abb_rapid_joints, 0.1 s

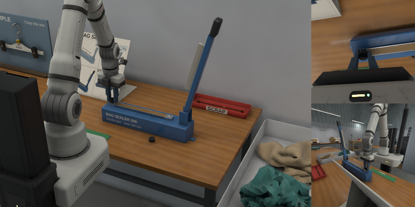R joints -8 26 126 0 28 -167, 470 58 900, -1 0 -100, -9 -100 0, 24. Torso joints 521. Base. Camera -928 -828 1803, 78 38 -49, 43 -90 -1
MoveAbsJ [-8.1,26.3,126.1,-0.1,28.0,-166.9], vmax, fine, tool0;
g_MoveTo 24.3;
Set_torso [521.4];
Set_base [0.0,0.0,0.0];

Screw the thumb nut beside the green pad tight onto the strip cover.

MoveAbsJ [-8.1,26.3,126.1,0.0,28.0,-163.7], vmax, fine, tool0;
g_MoveTo 15.4;
Set_base [0.0,-0.1,0.0];
